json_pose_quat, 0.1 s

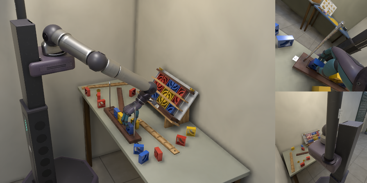R 316 -408 75, -9 0 -100, -99 10 9, 19, tips 16 30 124, 24 64 125, 6 64 125, -10 43 56, -22 41 51. Base. Camera -419 -1515 960, 51 73 -45, 83 -56 4
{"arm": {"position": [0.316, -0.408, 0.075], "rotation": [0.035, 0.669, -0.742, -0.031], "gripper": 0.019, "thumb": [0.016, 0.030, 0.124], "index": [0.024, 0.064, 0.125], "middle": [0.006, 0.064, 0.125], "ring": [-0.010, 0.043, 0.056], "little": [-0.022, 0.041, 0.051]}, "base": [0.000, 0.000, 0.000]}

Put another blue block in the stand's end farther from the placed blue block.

{"arm": {"position": [0.317, -0.408, 0.074], "rotation": [0.034, 0.669, -0.742, -0.031], "gripper": 0.023, "thumb": [0.015, 0.028, 0.124], "index": [0.024, 0.068, 0.125], "middle": [0.006, 0.068, 0.125], "ring": [-0.010, 0.042, 0.056], "little": [-0.021, 0.041, 0.051]}}
